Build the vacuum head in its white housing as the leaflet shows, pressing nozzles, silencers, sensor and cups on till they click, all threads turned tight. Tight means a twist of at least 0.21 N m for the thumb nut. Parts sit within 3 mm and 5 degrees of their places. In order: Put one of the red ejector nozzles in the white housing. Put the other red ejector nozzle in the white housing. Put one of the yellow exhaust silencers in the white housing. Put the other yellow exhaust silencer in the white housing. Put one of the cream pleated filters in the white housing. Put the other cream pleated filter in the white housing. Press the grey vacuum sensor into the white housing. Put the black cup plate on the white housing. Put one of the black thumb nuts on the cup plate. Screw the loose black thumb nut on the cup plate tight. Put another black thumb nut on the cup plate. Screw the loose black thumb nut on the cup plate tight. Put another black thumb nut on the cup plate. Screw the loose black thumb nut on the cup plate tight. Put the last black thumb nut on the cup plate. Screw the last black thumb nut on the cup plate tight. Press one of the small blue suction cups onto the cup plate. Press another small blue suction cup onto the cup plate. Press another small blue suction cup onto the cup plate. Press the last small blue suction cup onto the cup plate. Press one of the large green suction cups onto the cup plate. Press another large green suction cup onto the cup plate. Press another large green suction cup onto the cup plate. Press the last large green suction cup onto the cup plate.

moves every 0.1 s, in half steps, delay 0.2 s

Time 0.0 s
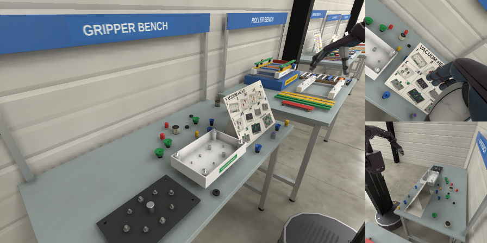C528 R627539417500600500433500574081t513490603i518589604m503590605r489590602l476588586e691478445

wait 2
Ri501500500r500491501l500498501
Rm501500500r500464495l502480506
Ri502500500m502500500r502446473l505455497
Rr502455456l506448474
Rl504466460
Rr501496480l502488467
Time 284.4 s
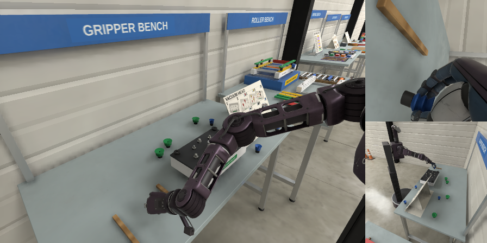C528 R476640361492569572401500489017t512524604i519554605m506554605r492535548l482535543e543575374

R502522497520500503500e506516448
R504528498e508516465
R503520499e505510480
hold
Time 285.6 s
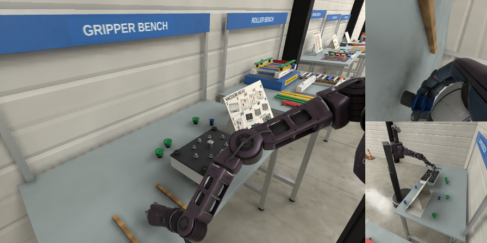C528 R476646361491554583401500489017t512524604i519554605m506554605r492535548l482535543e545579361

R503508499
R504508498
R503498499
hold
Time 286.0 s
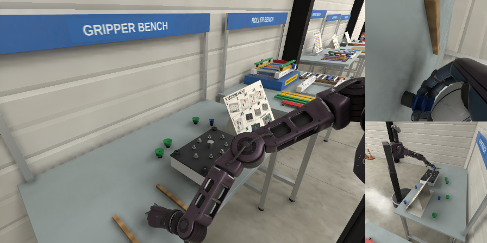C528 R476648361491554583401500489017t512524604i519554605m506554604r492535548l482535543e546581360

hold
R501498498
hold
hold
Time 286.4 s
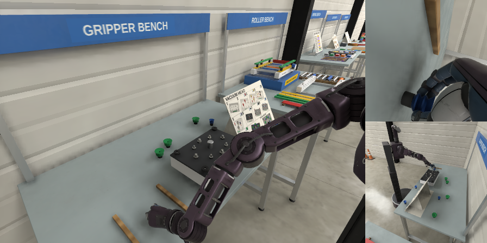C528 R476648361491554583401500489017t512524604i519554605m506554605r492535548l482535543e546581360

Rt501510498i500495499m499496499r500501500
Rt500504499i500498499m500499499
Rt500499500i500501500m500501500r500499500
Rt500497500i500503500m500503500r500499500
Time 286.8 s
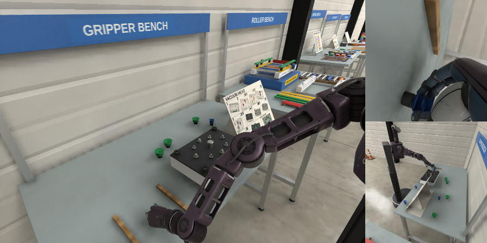C528 R476648361491554583401500489017t512524604i520554605m505554605r492535548l482535543e546581360

Rt500495500i500505500m500505500
Rt501484500i500516500m500516500r500500502l500499503
Rm500515500r500499505
hold
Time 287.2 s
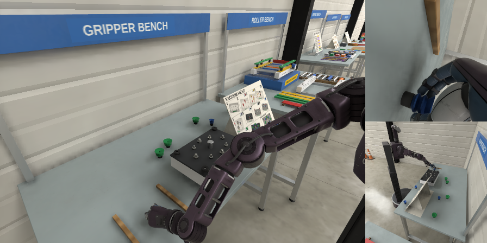C528 R476648361491554583401500489026t512520604i520558605m505558605r492534548l482535543e546581360

Ri500504500l501498503
Rr500500502l501499503
Rr500500502
hold
R502498497502500501500r500500502l500500501
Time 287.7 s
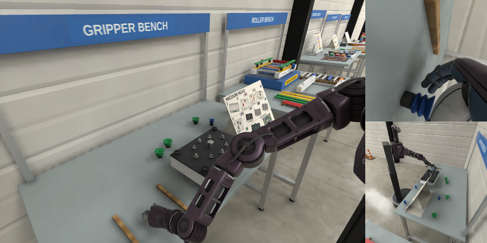C528 R476648361491554583401500489053t513506604i520572605m505572605r492533554l482532549e546581360

R504492490l500500501
R505486480502498501500
R507476466
R506470459e490474482
R503470472488500500500
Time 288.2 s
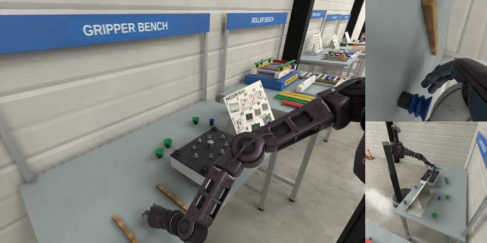C528 R477646359490554584401500488053t513506604i520572605m505572605r492533555l482532550e545580359

R501474494473502498500
R502476508465502495500
R501478510465500495500
R500478507465500495500
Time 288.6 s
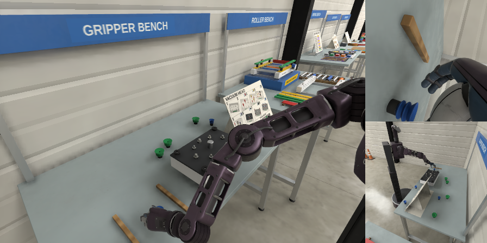C528 R477642354490561579401499488053t513506604i520572605m505572605r492533555l482533550e542573362

R500478507467500496500
R500480507467500496500
R500480507465500495500
R501484510465500495500
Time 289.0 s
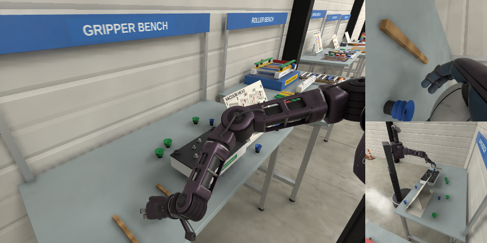C528 R477638355493578562401500488053t513506604i520572605m505572605r492533555l482533550e541566375

R501488514464500497500
R501492514464500497500
R499494516465500495500
R499494516465500495500
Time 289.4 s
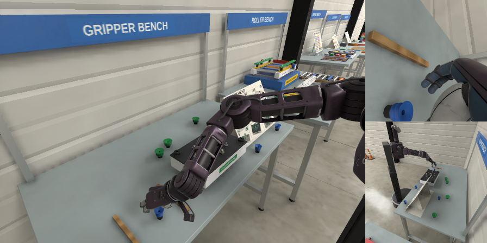C528 R477635357495591540401500488053t513506604i520572605m505572605r492533555l482533550e542562387

R501494514465500495500
R502494515465500495500
R499494516467500496500e523510540
R500496512479502499500
